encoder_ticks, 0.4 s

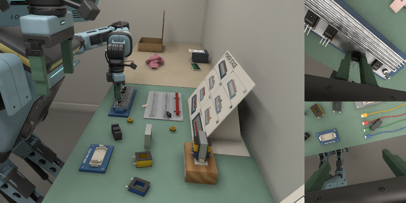R joints 34 126 30 105 -44 107 -149, 339 -382 343, 0 0 -100, 0 -100 0, 110. L joints 133 51 -99 140 -85 84 -67, 341 185 44, 0 0 -100, 41 -91 0, 20. Torso joints 362. Base. Camera 557 -830 523, -5 90 -44, 100 7 5
2439,3478,2390,3248,1545,3267,358,110,3558,2624,924,3639,1086,3009,1284,20,362,0,0,2048

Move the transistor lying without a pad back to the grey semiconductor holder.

2439,3477,2390,3248,1545,3267,358,110,3561,2624,927,3639,1093,3012,1283,14,362,0,0,2048
